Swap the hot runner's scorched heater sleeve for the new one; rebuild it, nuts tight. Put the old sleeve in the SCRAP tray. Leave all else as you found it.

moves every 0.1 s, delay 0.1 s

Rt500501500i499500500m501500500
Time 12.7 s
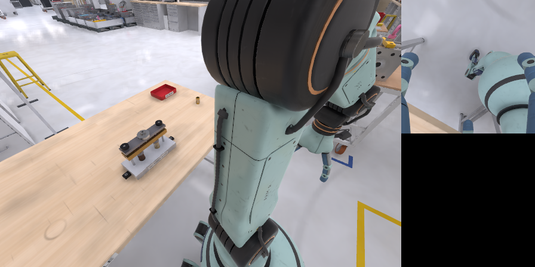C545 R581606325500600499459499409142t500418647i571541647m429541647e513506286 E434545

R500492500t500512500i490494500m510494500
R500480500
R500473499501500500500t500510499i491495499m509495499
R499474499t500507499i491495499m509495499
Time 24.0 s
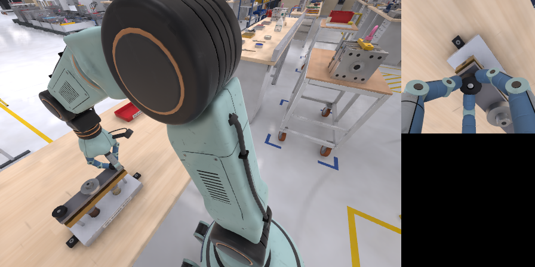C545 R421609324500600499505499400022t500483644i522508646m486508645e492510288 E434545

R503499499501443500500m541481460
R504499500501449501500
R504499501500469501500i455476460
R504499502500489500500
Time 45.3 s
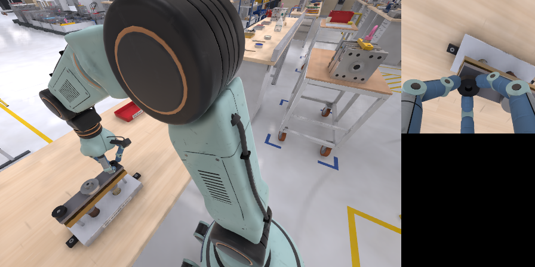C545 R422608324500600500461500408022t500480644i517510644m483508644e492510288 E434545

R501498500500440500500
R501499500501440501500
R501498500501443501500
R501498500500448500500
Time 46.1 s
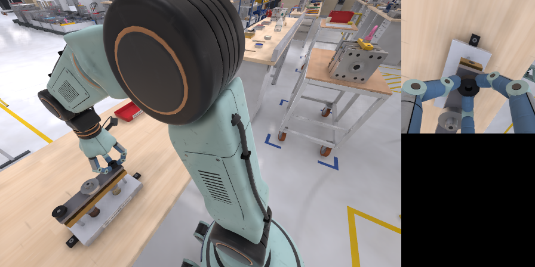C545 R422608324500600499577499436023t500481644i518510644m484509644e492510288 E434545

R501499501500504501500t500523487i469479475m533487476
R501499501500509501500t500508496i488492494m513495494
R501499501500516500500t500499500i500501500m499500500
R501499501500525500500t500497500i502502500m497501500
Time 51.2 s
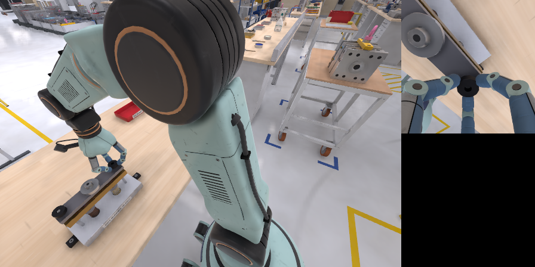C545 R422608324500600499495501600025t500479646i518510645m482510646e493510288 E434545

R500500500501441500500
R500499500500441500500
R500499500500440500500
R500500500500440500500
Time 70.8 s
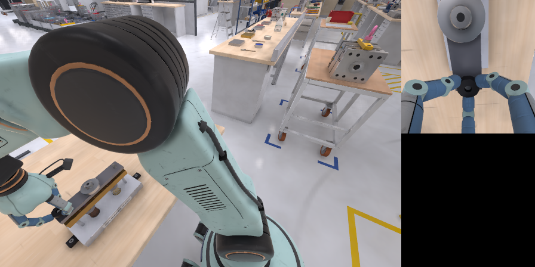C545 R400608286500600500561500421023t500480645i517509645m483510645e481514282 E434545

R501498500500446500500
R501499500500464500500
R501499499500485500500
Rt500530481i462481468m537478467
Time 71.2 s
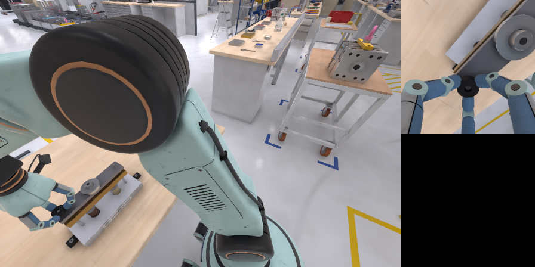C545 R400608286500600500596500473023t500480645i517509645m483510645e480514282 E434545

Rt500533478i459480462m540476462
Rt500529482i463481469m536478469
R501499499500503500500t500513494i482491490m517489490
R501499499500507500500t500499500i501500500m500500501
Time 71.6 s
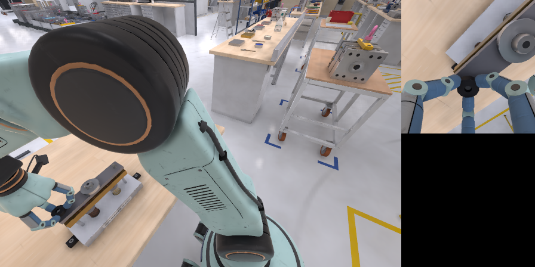C545 R400608286500600500596500473023t500480645i517509645m483510645e480514282 E434545

R501499500500513500500t500497500i502501500m498501500
R500499500500519500500t500496500i503503500m496502500
R500500500500527500500t500493500i506505500m492504500
R500500500500535500500t500493501i507506501m492504501
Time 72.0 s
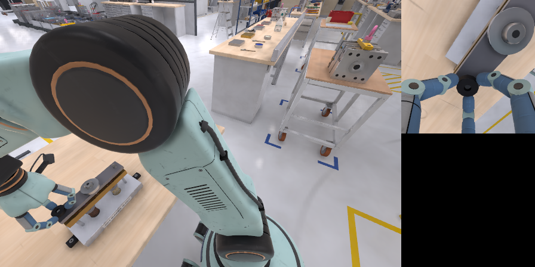C545 R400608286500600500588500452031t500475645i521511645m480512646e480514282 E434545

R500500500500544500500t500496501i505504501m495503501
R500500500500554500500i502502501
R500500500499558499500
R500500500499560499500
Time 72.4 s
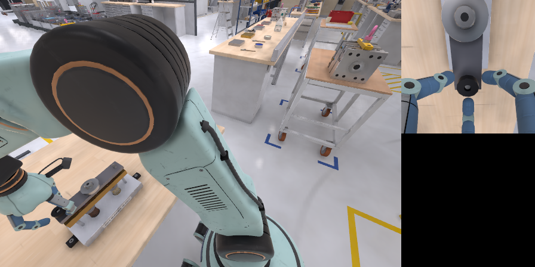C545 R400608286500600500525500403044t500470646i526516647m474515646e481514282 E434545

R500500500500560500500
R500500500500560500500
R500500500500560500500t500499500
R500501500500561499500
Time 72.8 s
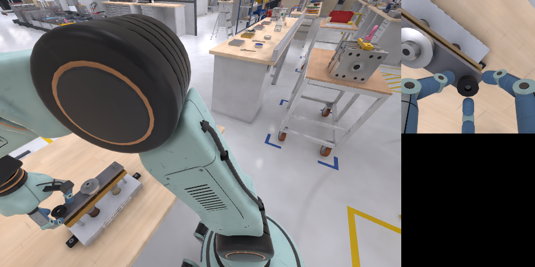C545 R400608286500600500440500420044t500470646i526516647m474515646e481514282 E434545

R500500500499560499500
R500500500499560500500
R500500500500560500500
R500500500500560500500
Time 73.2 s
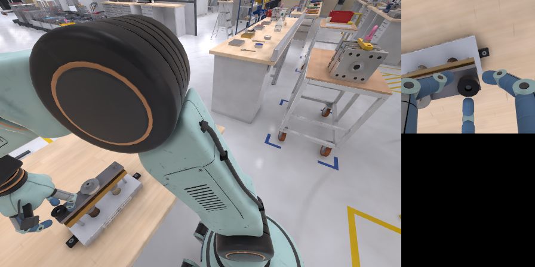C545 R400608286500600500400500495045t500469646i526516647m474515646e480514282 E434545

R500500500500561500500
R500500500499560500500
R500500500499559500500
R500500500500560499500
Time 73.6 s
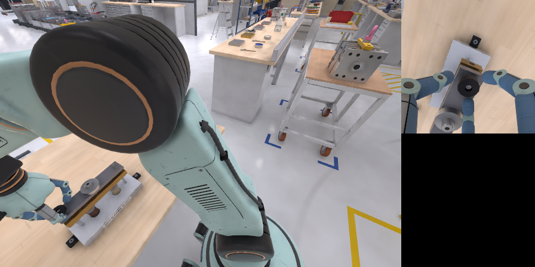C545 R400608286500600500434500575045t500469646i526516647m474515646e481514282 E434545

R500500500500560499500
R500500500500560500500
R500500500500560500500
R500500500500560500500
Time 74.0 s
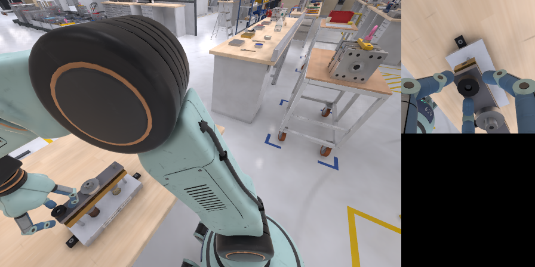C545 R400608286500600500507500600045t500469646i526516647m474515646e480514282 E434545

R500500500500560500500
R500500500500559500500
R500500500500558500500
R500500500500554500500
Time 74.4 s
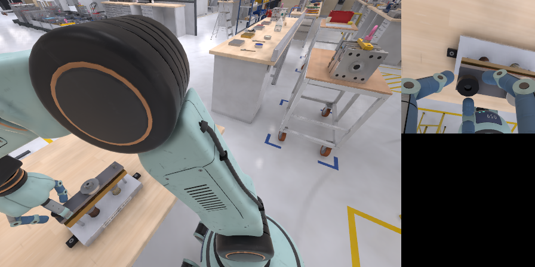C545 R399608286500600500587500549045t500469646i526516647m474515646e480514282 E434545

R500500500500537500500
hold
R500500500500502500500
hold
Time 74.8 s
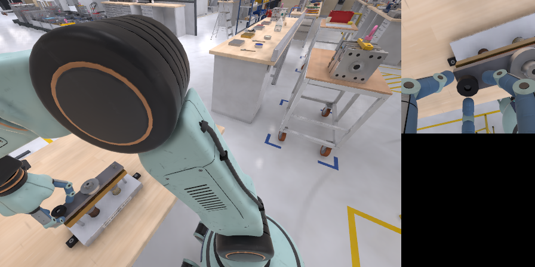C545 R400608286500600500598500519045t500469646i526516647m474515646e481514282 E434545

Rt500503500i497498500m503498500
R500500500500497500500t500507500i494496499m505497499
R500500500500493500500t500513496i483490493m517490493
R500500500500487500500t500504500i496497500m504498500
R500500500500482500500t500502501i502501502m498501502
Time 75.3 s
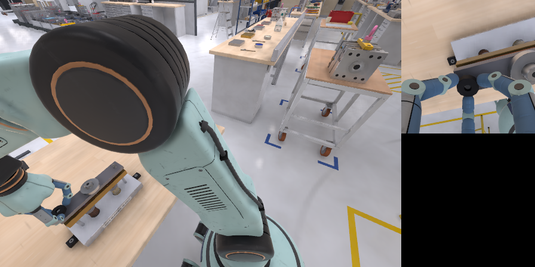C545 R400608286500600500596500529027t500478645i518511645m482510645e480514282 E434545

R500499500500474500500t500509497i488492495m511494495
R500500499500466500500t500524487i470482479m529483480
R500500499500455500500t500527483i467481474m532481475
R501499499500446500500t500525485i469482476m531482477
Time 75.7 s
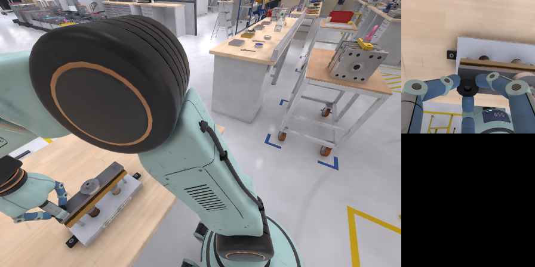C545 R400608286500600500577500564024t500480645i517510645m483510644e481514282 E434545

R501499499500441500500t500528483i466481472m534480472
R501499500500440500500t500531480i463479467m537478467
R501499500500441501500t500532478i461479464m538477464
R501499500500440501500
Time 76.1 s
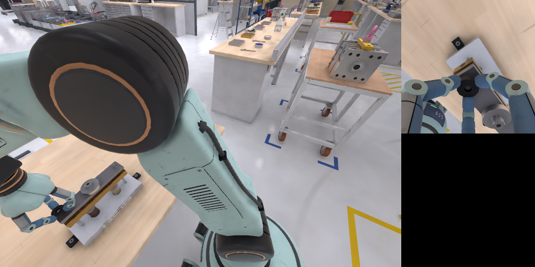C545 R399608286500600500488500599023t500481644i517509644m483510644e481514282 E434545

R501498500500441500500m538477465
R501498500500439500500
R501498500500440500500
R501498500500440500500
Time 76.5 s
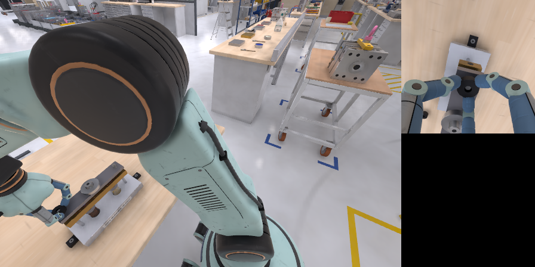C545 R400608286500600500422500562023t500481644i517509644m483511644e481514282 E434545

R501499501500441500500
R501498501500440501500
R500498500500440501500
R500499500500441500500
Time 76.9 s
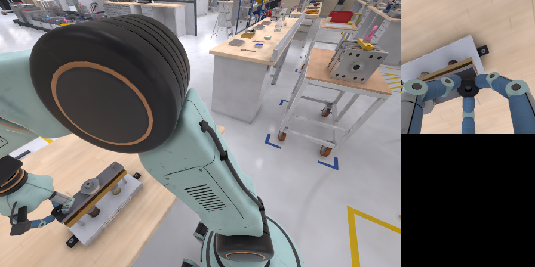C545 R400608286500600500402500478023t500481644i517509644m483511644e481514282 E434545

R500498500501441500500
R500498500501439500500
R500499500500440500500
R500499500500441500500
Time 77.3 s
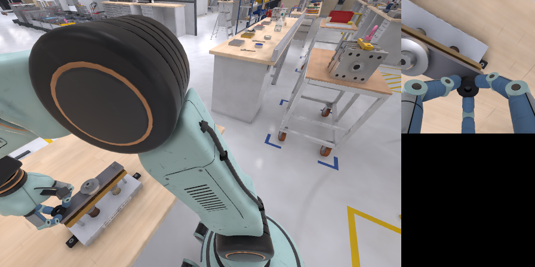C545 R400608286500600500466500406023t500481644i517509644m483510644e480514282 E434545

R500498500500440501500
R500498500500441501500t500531479i461480465m538476464
R500499500500441500500
R500499499501440500500
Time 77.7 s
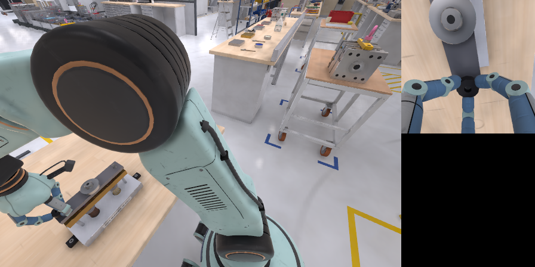C545 R400608286500600499552500415023t500481644i516510644m482510644e481514282 E434545

R500498499501442500500
R500498499500447500500
R500499499500463500500
hold
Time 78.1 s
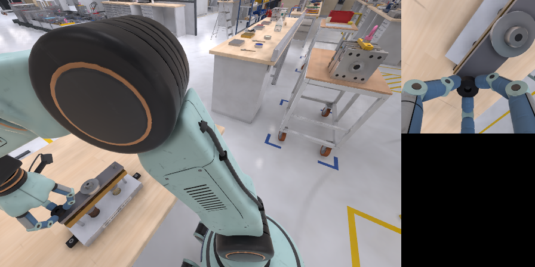C545 R400608286500600500596500472023t500481644i516510644m482510644e480514282 E434545

hold
R501499499500500500500
hold
Rt500527483i466482472m535479471
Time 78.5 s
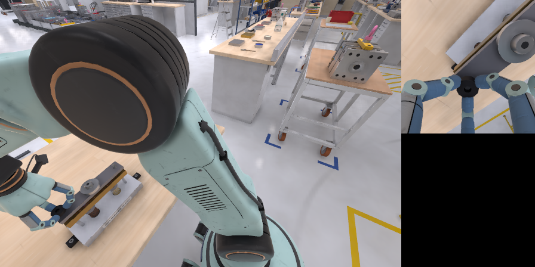C545 R400608286500600500597500474023t500481644i516510644m482510644e480514282 E434545

R501499499500503500500t500512494i484491491m517490491
R500499499500507500500t500499500i500500501m500500501
R500499499500513500500t500498500i502502500m498501500
R500499499500519500500t500496500i503503500m496502500
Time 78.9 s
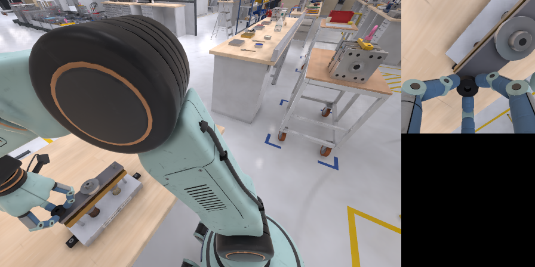C545 R399608286500600500594500465028t500478645i519510646m481511645e480514282 E434545

R500500500500527500500t500494501i505505500m494503500
R500500500500535500500t500493501i507505500m494504501
R500500500500545500500t500495501i505503501
R500500500499554500500t500498501i503501501
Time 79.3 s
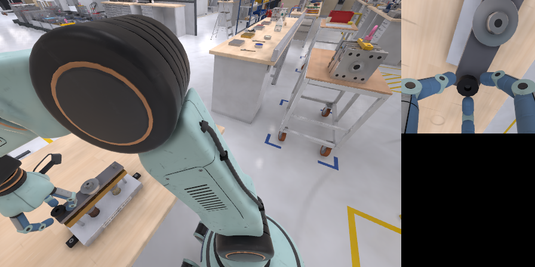C545 R400608286500600500563500423042t500471646i525515646m475514646e481514282 E434545

R500500500499558500500t500499501
R500500500500559499500m499500501
R500500500500560499500
R500501500500559500500
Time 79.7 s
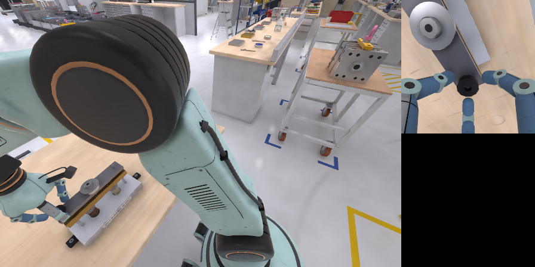C545 R400608286500600500493500400044t500470647i526515646m474515646e481514282 E434545

R500500500500561500500
R500500500500561500500
R500500500499559500500
R500500500499559500500
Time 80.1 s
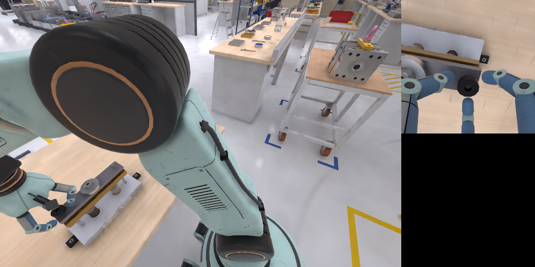C545 R400608286500600500411500453045t500470647i526515646m474515647e481514282 E434545

R500500500500559499500
R500500500500560499500
R500500500500560500500
R500500500500560500500
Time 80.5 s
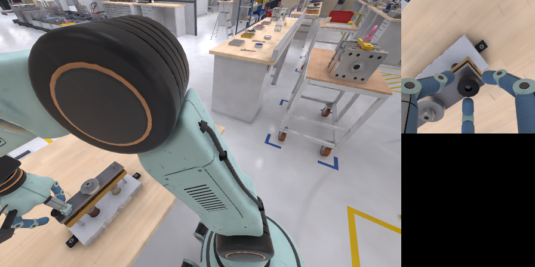C545 R400608286500600500408500539044t500470647i526515646m474515647e481514282 E434545

R500500500499560500500
R500500500499559500500
R500500500500560500500
R500500500500559500500
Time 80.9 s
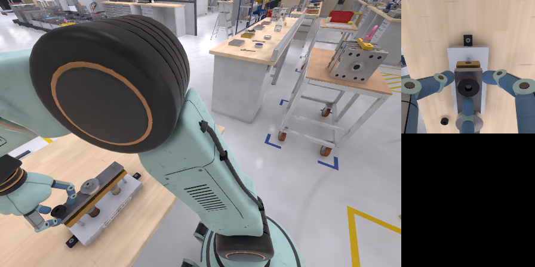C545 R400608286500600500473500596044t500470647i526515646m474515647e480514282 E434545

R500500500500560500500
R501500500500560500500
R500500500500559500500
R500500500500559500500
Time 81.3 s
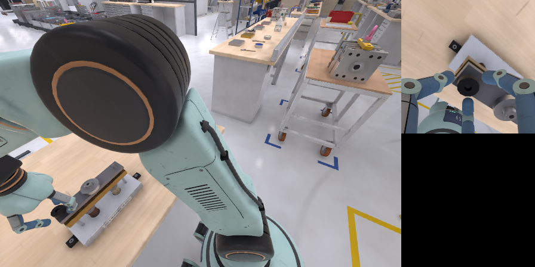C545 R400608286500600500558500581044t500470647i526515646m474515647e481514282 E434545

R500500500499557499500
R500500500499555499500
R500500500500537500500
hold
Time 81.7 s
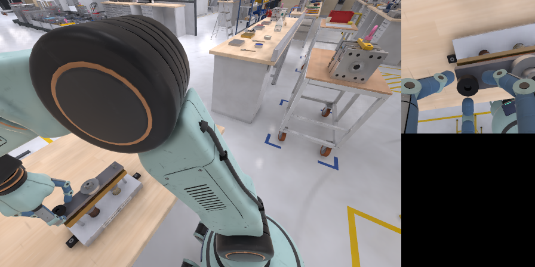C545 R400608286500600499598500521044t500470647i526515646m474515647e481514282 E434545

R500500500500502500500
R500500500
Rt500504500i497498500m504498500
R500500500500497500500t500510500i491495500m505498500
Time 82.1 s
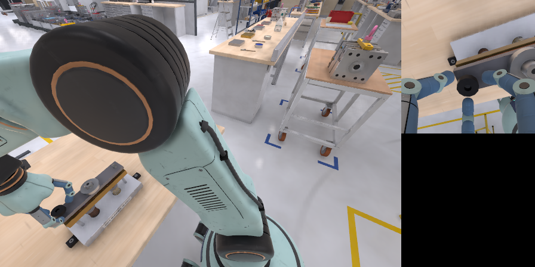C545 R400608286500600499598500519043t500471647i526515646m474515647e481514282 E434545

R500500500500493500500t500505500m505498500
R500500500500488500500t500505500i496497500m505497500
R500500500500482500500t500503500i497498500m505497500
R500500500500473500500t500509497i489493495m511493495
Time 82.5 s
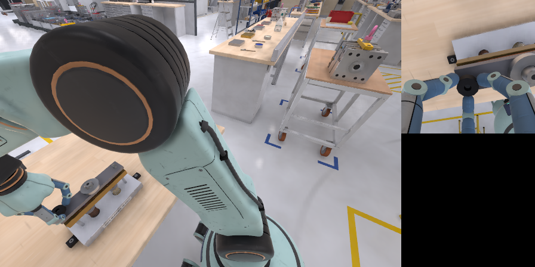C545 R400608286500600499593500536029t500478647i519512647m481511647e481514282 E434545

R500500500500466500500t500517492i478487487m520488488
R500500499500456501500t500518491i478486486m519489488
R500499499500446501500i478486486m519489488
R501499499501441500500t500519490i477484484m521488486
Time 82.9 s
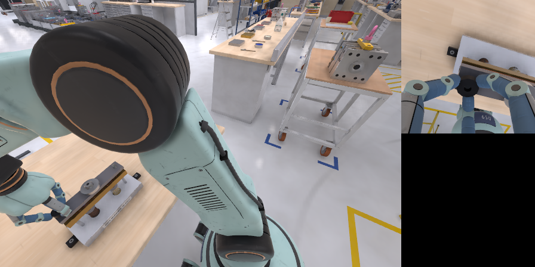C545 R399608286500600499552501585024t500479646i517511646m483510645e481514282 E434545

R501499499501441500500t500521489i474483482m523486484
R501499499500440500500t500523487i472482479m525484482
R501499500500441500500t500525486i469480477m527483480
R501499500500440500500i469479476
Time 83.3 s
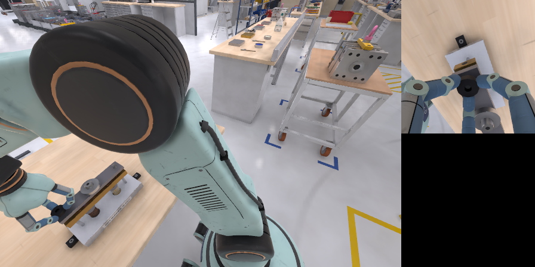C545 R400608286500600500467500595024t500480646i517512646m484511645e481514282 E434545

R501499500500439500500t500525485i469479475m528482478
R501499500500440500500m528482479
R501499500500441500500
R501498500500440500500t500527484i467478473m530480477
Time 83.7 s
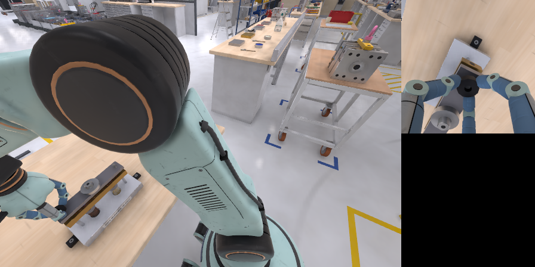C545 R400608286500600500410500544023t500480645i516512646m484511645e481514282 E434545

R501498500500439500500t500527483i467477471m531480475
R501499500500440500500
R501498500500441501500i467477472
R501498500501440501500t500528483i466476471m532479474
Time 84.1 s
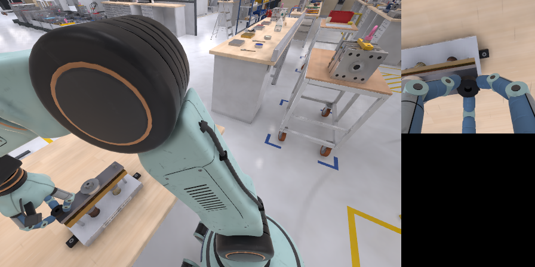C545 R400608286500600499415500448023t500480645i516512645m484511645e481514282 E434545

R501498500501440500500t500529482i465476469m532478473
R501498500500440500500
R501498500500440500500i466476470
R500498500500440501500
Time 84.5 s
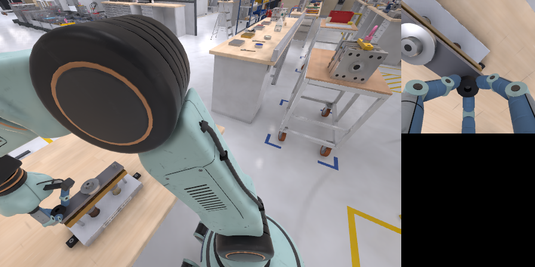C545 R400608286500600500488500401023t500480645i516512645m483510645e481514282 E434545

R500498500500441501500
R500498500500440501500
R500499500501440500500
R500498500501443500500
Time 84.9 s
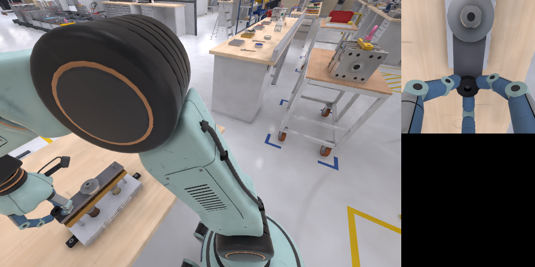C545 R400608286500600500569500428023t500480645i516511645m484510645e481514282 E434545

R500498500500445500500
R500499500500464501500i467475470m532480474
R500499500500485501500
R500498500500497500500t500526485i471477475m528481479
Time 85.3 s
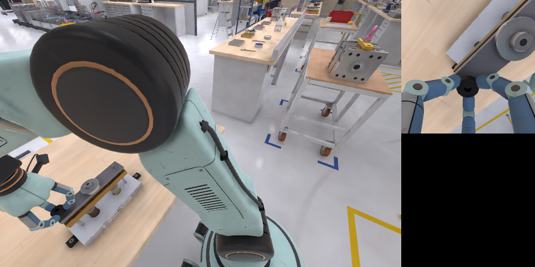C545 R400608286500600500596500473023t500480645i516511645m484511645e481514282 E434545

Rt500521489i476480482m522484485
Rt500518491i478484485m519486488
R500499500500503500500t500508497i490492495m509494496
R500499500500508500500t500500499i500501500m500501500
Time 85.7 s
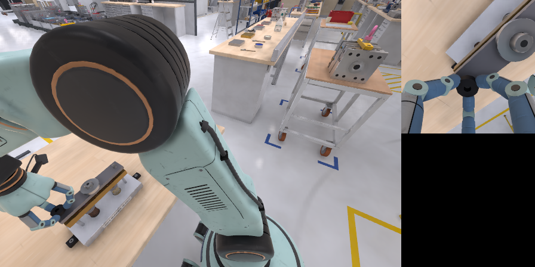C545 R400608286500600500596500472024t500479646i517511646m483511645e481514282 E434545

R500499500500516500500t500498500i502502500m498501500
R500499500500525500500t500496500i503502500m496502500
R500500500500537500500t500492500i507504500m492503500
R500500500500547500500i507503500m491503500
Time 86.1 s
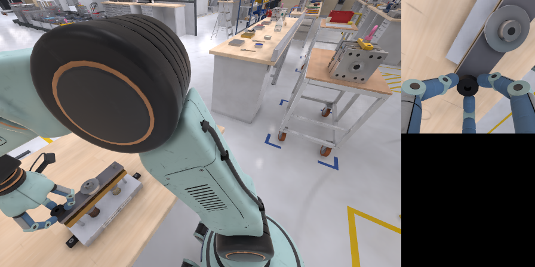C545 R400607286500600500584500446031t500476646i520513646m480513646e481514282 E434545

R500501500499554500500t500496501m494502501
R500500500499559500500
R500500500500560499500
R500500500500559499500
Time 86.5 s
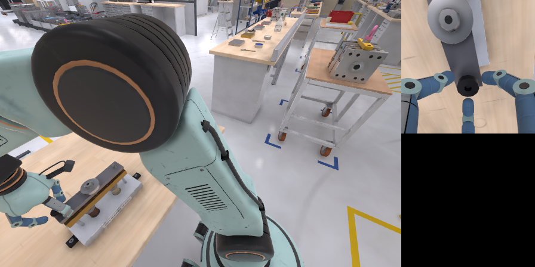C545 R400607286500600500508500400045t500470647i526515646m473516647e481514282 E434545

R500501500500560500500
R500500500499560500500
R500500500499560500500
R500500500500561499500
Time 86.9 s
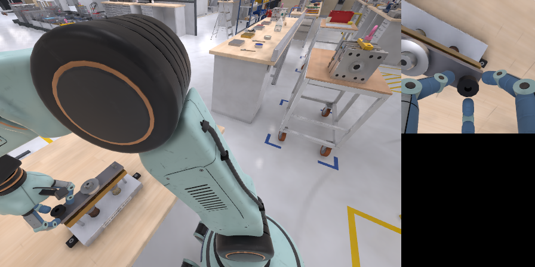C545 R399607286500600500435500424045t500470647i526515646m473516647e481514282 E434545

R500500500500560499500
R500500500500560500500
R500500500500560500500
R500500500499560500500
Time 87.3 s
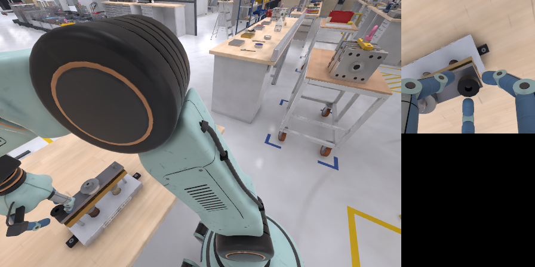C545 R400607286500600500401500514045t500470647i526515646m473516647e481514282 E434545

R500500500499561500500
R500500500500560500500
R500500500500558500500
R500500500500554500500
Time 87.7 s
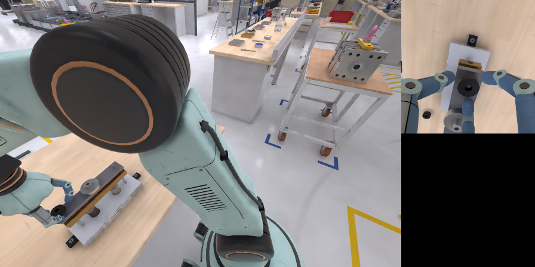C545 R400607286500600500440500580045t500470647i526515646m473516647e481514282 E434545

R500500500500536500500
R500500500500514500500
hold
hold
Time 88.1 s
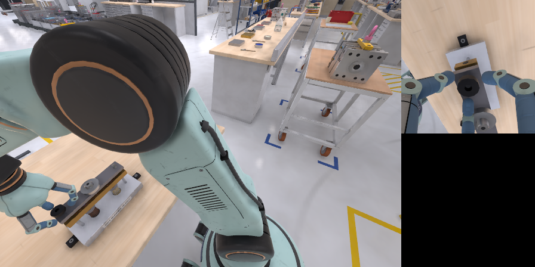C545 R400607286500600500479500598045t500470647i526515646m473516647e481514282 E434545

R500500500500496500500t500506500i493495501m508495500
R500500500500491500500i492495501m510494500
R500500500500483500500t500506500i496497500m505497500
R500500500500474500500t500506500i496498500m504498500
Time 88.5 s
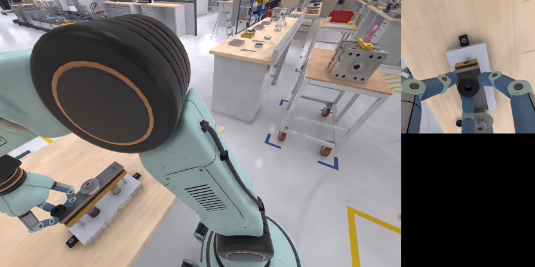C545 R400607286500600500466500594030t500476647i520512647m480511647e481514282 E434545

R500500500500463500500t500504499i495497498m504498498
R500500500500453500500t500506497i490494496m509495496
R501500500500446500500t500509495i486491492m513493493
R501499500500443500500i487491493
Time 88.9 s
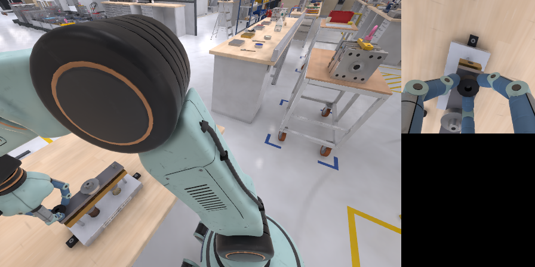C545 R400608286500600500415500553026t500479646i518512647m482510646e481514282 E434545

R501499500500441500500
R501499500500440500500
R501499500500440501500
R500499500501440501500i488491493
